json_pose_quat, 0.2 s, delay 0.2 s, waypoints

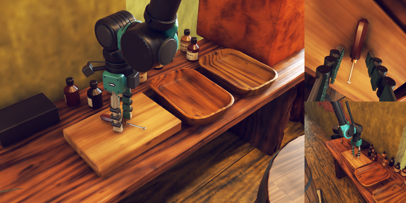R 782 166 57, 0 0 -100, 63 -78 0, 44. Camera 123 445 653, 70 -39 -60, -49 -87 0
{"arm": {"position": [0.782, 0.166, 0.057], "rotation": [0.000, -0.943, -0.332, 0.002], "gripper": 0.044}}

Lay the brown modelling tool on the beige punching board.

{"arm": {"position": [0.783, 0.166, 0.068], "rotation": [0.000, -0.944, -0.330, 0.000]}}
